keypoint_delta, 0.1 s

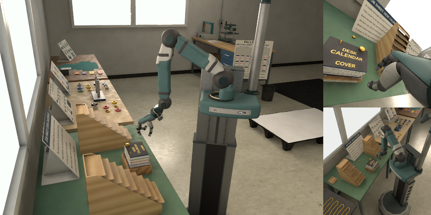R -82 763 1420, 0 100 0, -98 0 19, 26, tips 15 19 124, 15 75 125, 6 43 74. Base. Camera 1750, 1 38 92, 100 -2 0

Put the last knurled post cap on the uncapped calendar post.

R462494466505500503495500496t500499501i500500500m500500500 B500500500
